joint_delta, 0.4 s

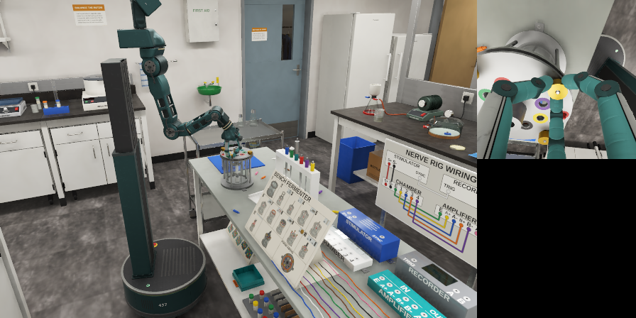R joints 22 6 115 11 -82 165, 439 -122 204, 0 0 -100, -100 7 0, 17, tips 0 -14 151, 14 8 151, -17 10 152. Torso joints 836. Base. Camera 251 -1790 875, 12 92 -38, 99 -14 -2

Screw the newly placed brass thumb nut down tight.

R486495511472502539501t500499500i501500500m499500500 B500500500
